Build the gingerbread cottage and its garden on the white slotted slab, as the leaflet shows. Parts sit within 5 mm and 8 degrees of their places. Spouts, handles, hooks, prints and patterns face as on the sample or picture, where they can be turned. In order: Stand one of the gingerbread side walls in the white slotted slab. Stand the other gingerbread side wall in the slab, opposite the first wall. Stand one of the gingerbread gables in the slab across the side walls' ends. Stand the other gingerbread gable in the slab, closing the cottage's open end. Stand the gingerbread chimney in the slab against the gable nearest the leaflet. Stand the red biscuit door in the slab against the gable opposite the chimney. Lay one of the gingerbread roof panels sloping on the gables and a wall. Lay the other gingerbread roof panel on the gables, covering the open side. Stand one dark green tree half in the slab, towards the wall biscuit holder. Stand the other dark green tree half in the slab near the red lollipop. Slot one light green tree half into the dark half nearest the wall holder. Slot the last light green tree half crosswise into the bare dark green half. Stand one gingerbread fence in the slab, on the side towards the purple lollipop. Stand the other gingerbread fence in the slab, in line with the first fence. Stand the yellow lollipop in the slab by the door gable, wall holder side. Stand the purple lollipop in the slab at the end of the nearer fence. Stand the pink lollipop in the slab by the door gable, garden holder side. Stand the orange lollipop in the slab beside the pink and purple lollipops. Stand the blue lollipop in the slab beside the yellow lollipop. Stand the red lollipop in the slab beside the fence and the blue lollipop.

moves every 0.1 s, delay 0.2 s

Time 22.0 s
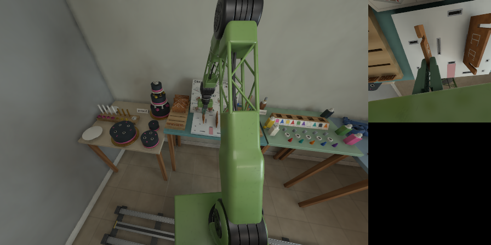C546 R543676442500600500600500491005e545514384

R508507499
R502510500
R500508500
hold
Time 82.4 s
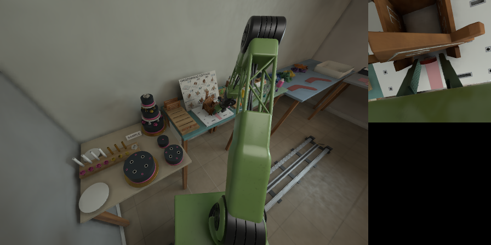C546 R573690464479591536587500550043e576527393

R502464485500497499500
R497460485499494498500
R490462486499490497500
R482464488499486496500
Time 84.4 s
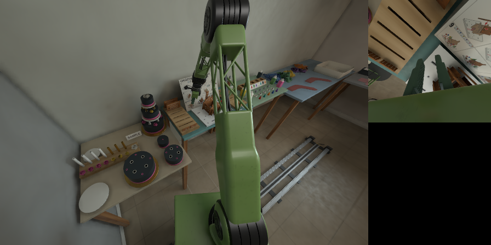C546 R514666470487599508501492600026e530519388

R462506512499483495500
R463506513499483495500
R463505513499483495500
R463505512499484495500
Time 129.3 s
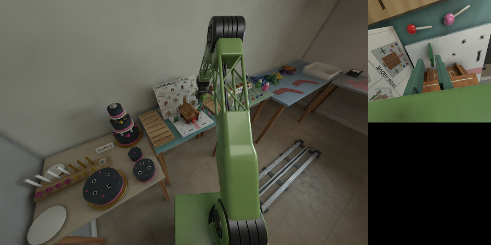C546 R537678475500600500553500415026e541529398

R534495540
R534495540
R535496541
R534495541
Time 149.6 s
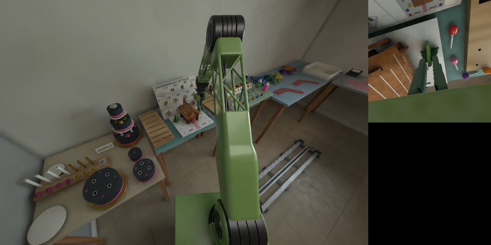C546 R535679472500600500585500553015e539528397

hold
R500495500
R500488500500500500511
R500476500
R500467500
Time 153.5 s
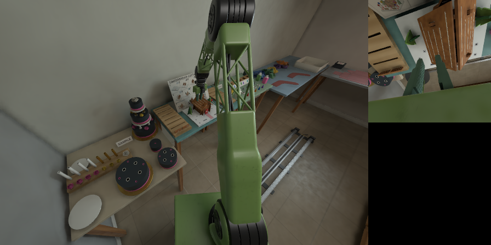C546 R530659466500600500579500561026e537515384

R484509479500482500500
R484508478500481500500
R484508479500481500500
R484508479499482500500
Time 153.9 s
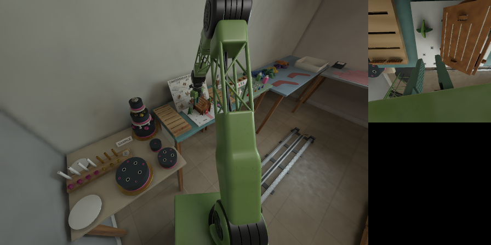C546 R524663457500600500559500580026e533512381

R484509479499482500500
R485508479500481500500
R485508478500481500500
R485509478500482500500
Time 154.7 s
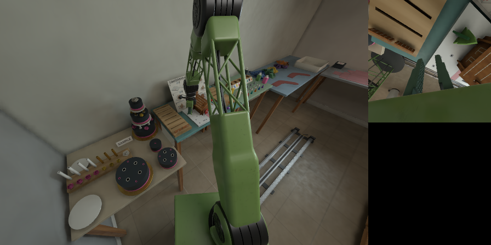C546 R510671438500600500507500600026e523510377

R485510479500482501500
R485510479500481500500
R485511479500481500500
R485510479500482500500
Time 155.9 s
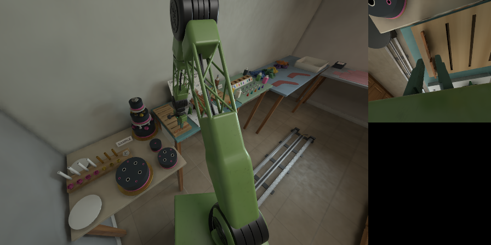C546 R493684413500600500441500581026e507513375

R500507500
hold
R500500500
hold
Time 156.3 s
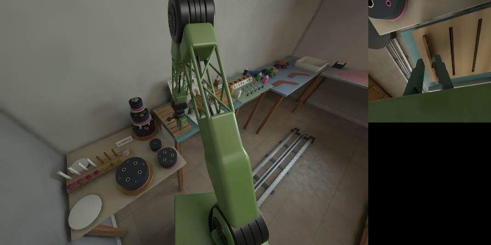C546 R492687413500600500441500581026e505515377

hold
hold
R500504500
R501509501
R501512501
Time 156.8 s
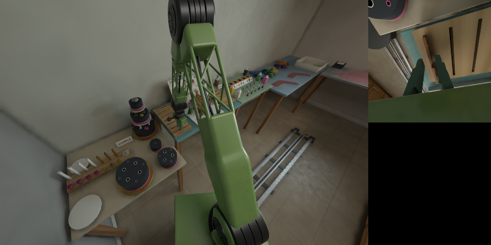C546 R492687413500600500441500581026e505515378

R500512500
R500510500
R500508500
hold
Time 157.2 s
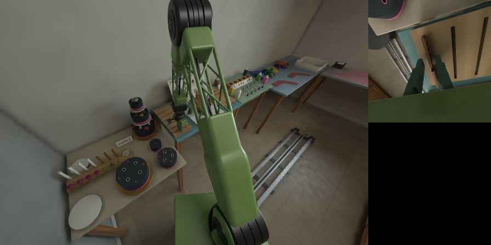C546 R492692413500600500441500581026e504518380

hold
R500500500500500500474
hold
hold
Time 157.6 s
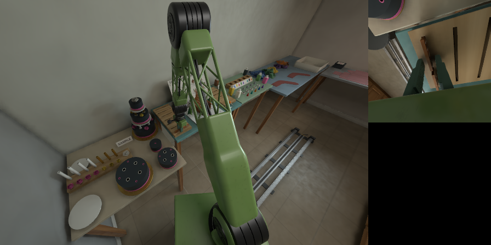C546 R492694413500600500441500581026e504520382

hold
hold
hold
hold
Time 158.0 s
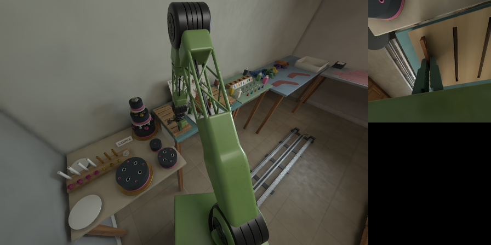C546 R492694413500600500441500581005e504520382

hold
R500497500
R500493500
R500486500
R501481501
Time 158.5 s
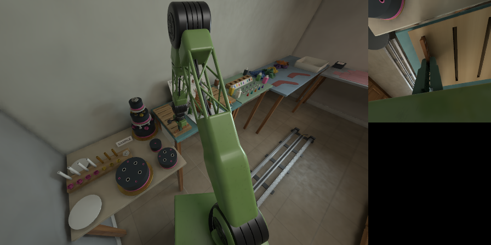C546 R492692413500600500441500581005e504519381

R507478504
R516478509
R529480516
R540482523
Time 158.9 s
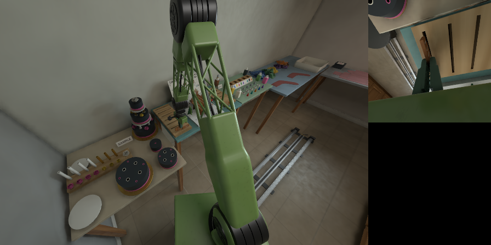C546 R496684415500600500441500581005e509512376

R546485527
R547488528
R548490529
R548492529
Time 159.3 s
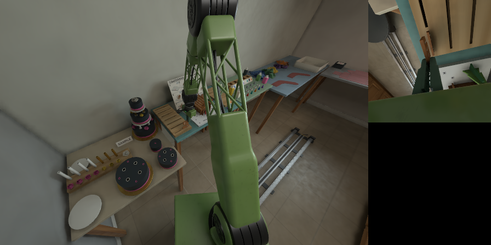C546 R514677426500600500441500581005e524509377

R548494529
R547496530
R547498531
R547501531
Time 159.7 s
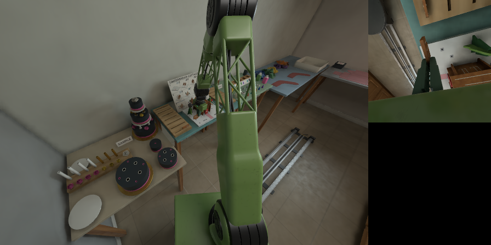C546 R532674437500600500441500581005e536510379

R547504531
R546506531
R545510531
R545513530
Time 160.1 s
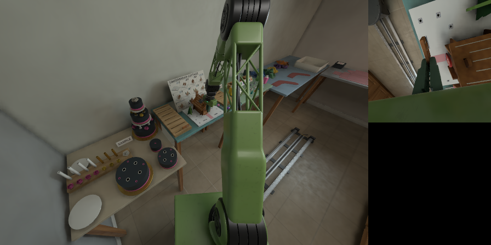C546 R555675452500600500441500581005e552517387

R543517528
R539519526
R528517519
R517514511
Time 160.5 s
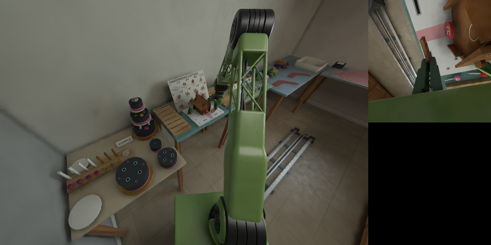C546 R573682464500600500441500581005e564527395

R507511505
R502512502
R500508500
hold
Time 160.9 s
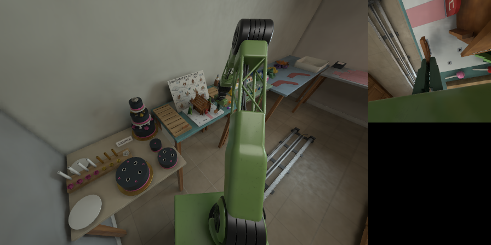C546 R578687467500600500441500581005e568531398

hold
hold
R499502501
R499503500
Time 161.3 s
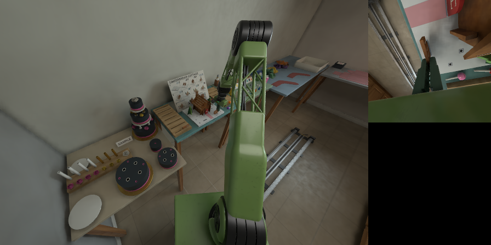C546 R578688467500600500441500581005e568532399

R500506500
R501508500
R500509500
R500508500
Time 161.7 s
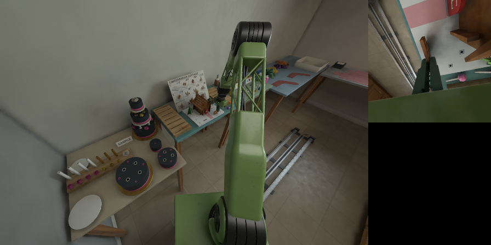C546 R578691467500600500441500581005e568534400

R500505500
hold
hold
hold
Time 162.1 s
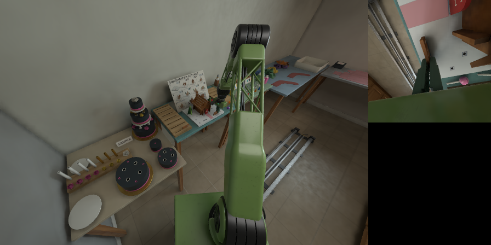C546 R578693467500600500441500581005e568535401

R500500500500500500510
R500500500500500500509
hold
hold
hold
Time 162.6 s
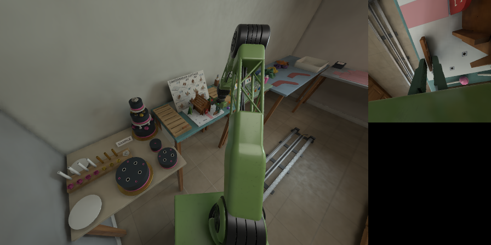C546 R578693467500600500441500581015e568535401

hold
R500497500
R500494500
R500488500
R499484499500500500511
R494480495
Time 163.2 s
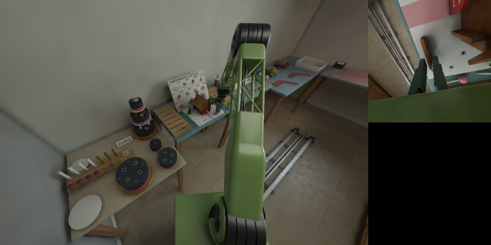C546 R578690467500600500441500581015e568534400

R487478490
R477478482
R469479474
R463483470
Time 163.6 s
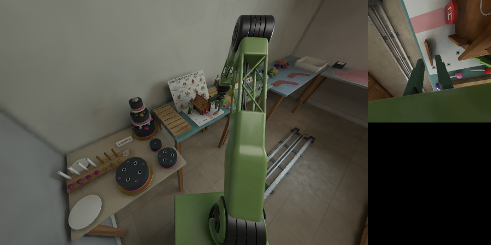C546 R572681463500600500441500581026e564526394

R461489468
R460497469
R459502469
R457506471
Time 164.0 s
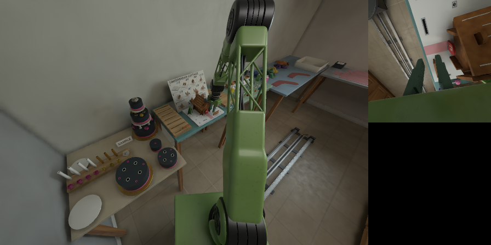C546 R556676450500600500441500581026e553516386

R456507473
R456507474
R455507475
R454506476
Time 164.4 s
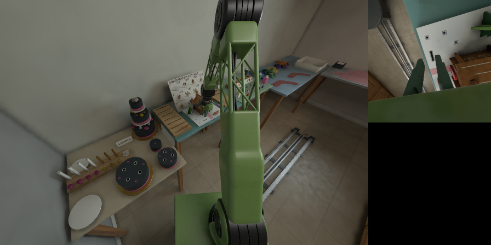C546 R540679439500600500441500581026e544514384

R454506477
R455506477
R455506477
R457505479
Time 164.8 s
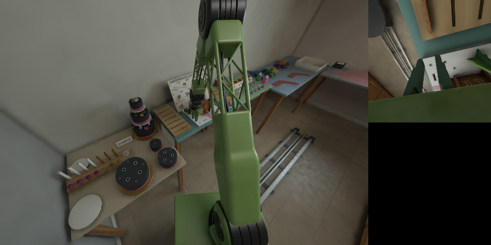C546 R520681429500600500441500581026e529513381

R463505481
R474505487
R485505493
R494508497
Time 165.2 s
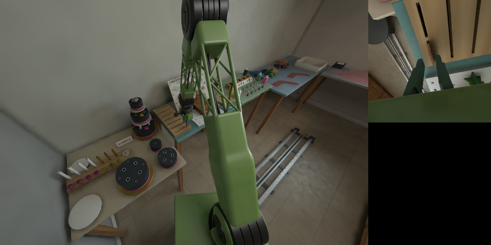C546 R502684420500600500441500581026e514513378

R498510499
R500507500
hold
hold
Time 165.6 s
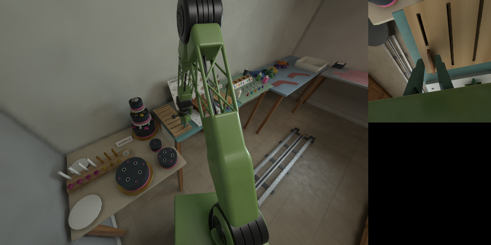C546 R500687419500600500441500581026e512516380

hold
R500505500
R500509500
R500512500
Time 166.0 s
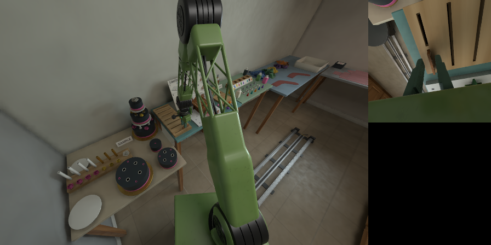C546 R500688419500600500441500581026e512516381

R500512500
R500511500
R500508500
R500503500
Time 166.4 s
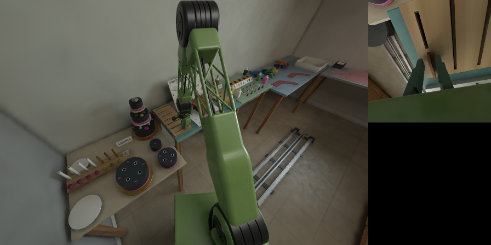C546 R500693419500600500441500581026e511520384

hold
R500500500500500500474
hold
hold
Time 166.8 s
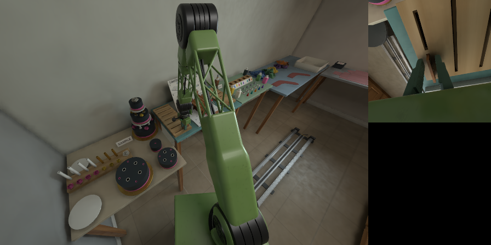C546 R500694419500600500441500581024e510520385

hold
hold
hold
hold
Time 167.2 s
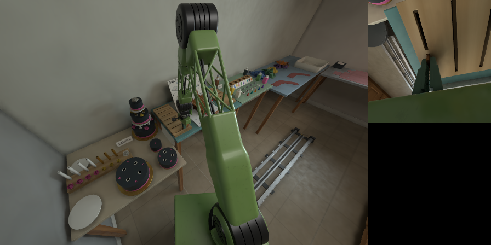C546 R500694419500600500441500581005e511520385

hold
R500498500
R500496500
R500493500
R500490500
R500487500
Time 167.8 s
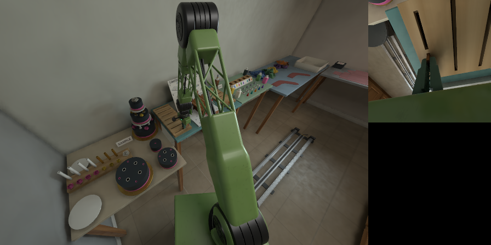C546 R500692419500600500441500581005e511519383

R501487501
R506491504
R514493508
R526492514
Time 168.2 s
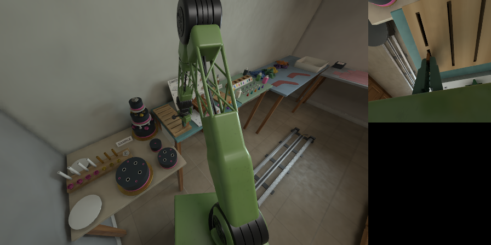C546 R501687419500600500441500581005e513516381

R537491520
R543493524
R545497525
R546500525
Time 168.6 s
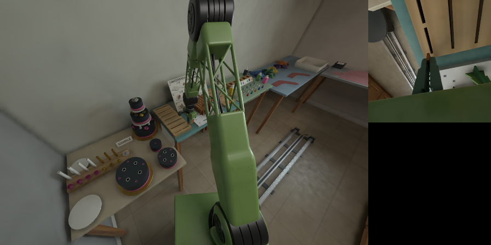C546 R513684426500600500441500581005e521514381

R546502525
R543503524
R539503520
R528504514
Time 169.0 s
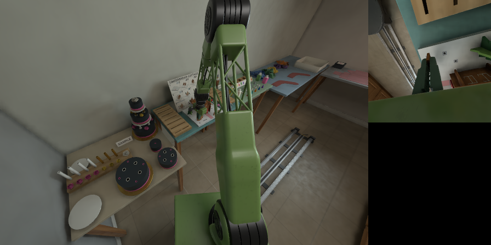C546 R535684438500600500441500581005e539517387

R516505508
R506507504
R502509501
R500507500
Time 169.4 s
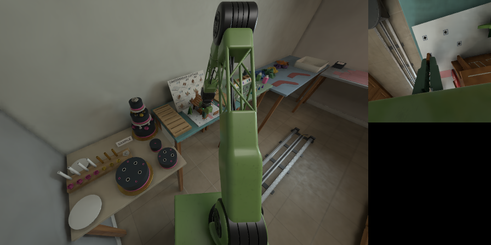C546 R543686442500600500441500581005e544520390

hold
hold
R500502500
R500504500
R500507499
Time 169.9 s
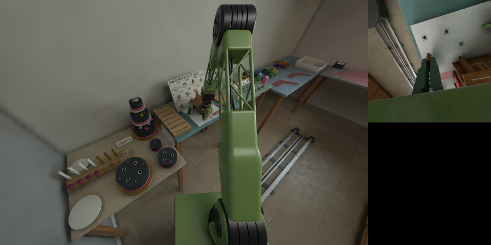C546 R543688442500600500441500581005e544522391

R500508499
R500509500
R500507500
R500504500
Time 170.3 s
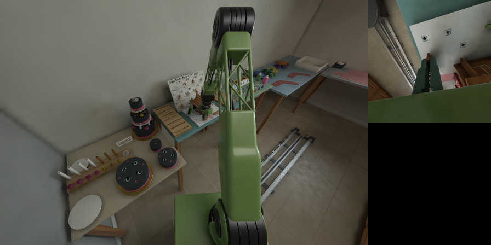C546 R543691442500600500441500581005e544524393

hold
hold
R500501500500500500510
R500501500500500500509
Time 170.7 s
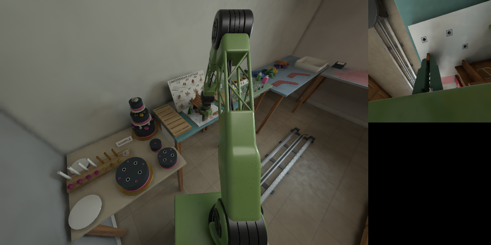C546 R543693442500600500441500581005e544524394

hold
hold
hold
hold
R500497500
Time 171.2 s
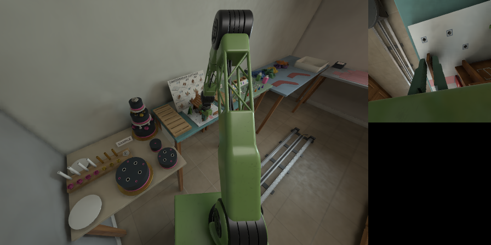C546 R543693442500600500441500581015e544525394

R500494500
R500488500
R501484501500500500518
R507480503
R515478507
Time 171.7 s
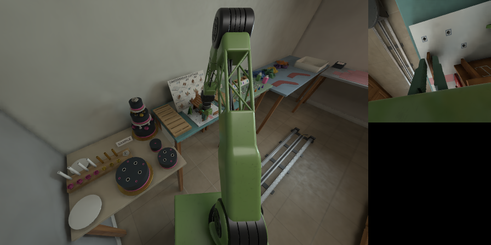C546 R543689442500600500441500581015e545521391

R528478514
R538479521
R543484526
R544488529
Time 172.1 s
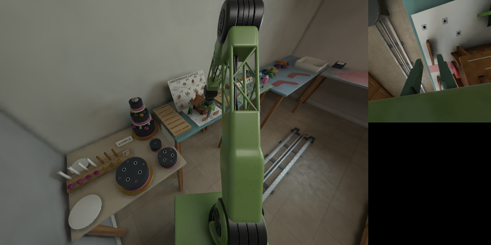C546 R552680447500600500441500581033e552517387

R543493532501499499500
R541496536502498498500
R539498540504496495500
R538500542507494493500
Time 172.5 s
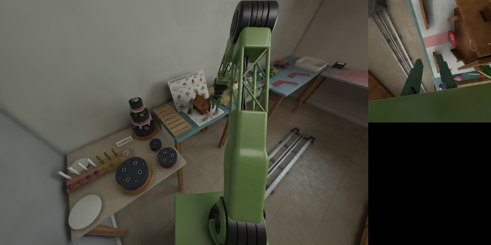C546 R571675459501600500441500580033e563521390

R536503544509494492500
R535504546509494492500
R533507548508493492500
R532507548509493491500
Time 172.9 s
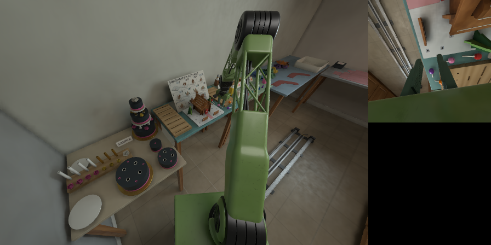C546 R585675475508599509435499576033e568526394

R531507548509493491500
R530508548509494492500
R530510549509494492500
R530509549509494492500
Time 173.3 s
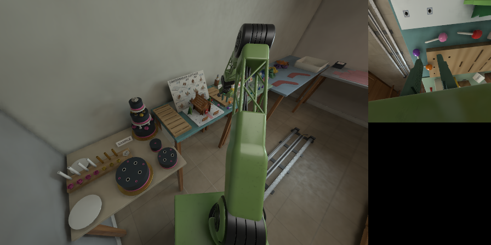C546 R601678499519595523427498568033e574539403

R529508549508494492500
R529509549508494492500
R529510547506496494500
R528510546504498497500
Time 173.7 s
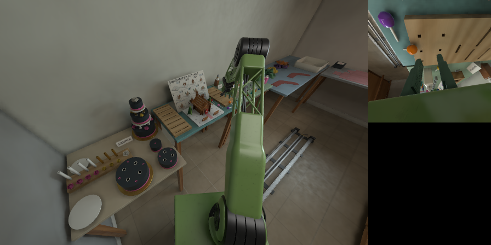C546 R614682519527590535421500561033e579554411

R526511545
R524511541
R518509530
R512507520
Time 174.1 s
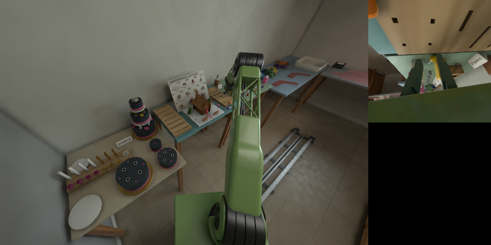C546 R625686536529587539420500559033e584568417

R506507512
R504511507
R502507504
hold
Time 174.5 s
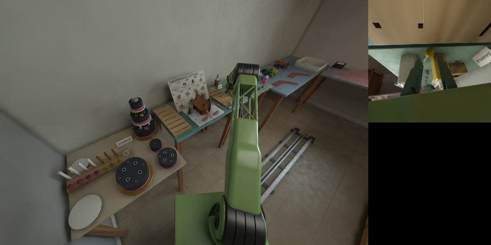C546 R631690546530587540419500559033e587582422

hold
hold
R501505502500501500500
R503510504
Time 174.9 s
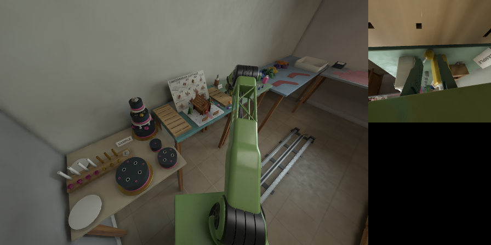C546 R631691547530587540419500559033e587583422

R504515506500501500500
R505514506
R504512505
R503508504
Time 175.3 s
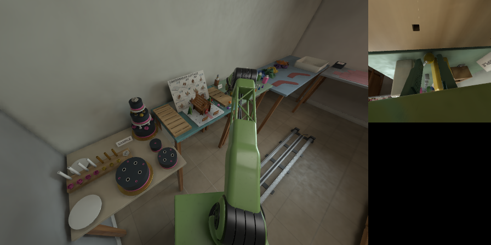C546 R633697549530587540420500560033e588589424

hold
R500501501
R500501500500500500467
hold
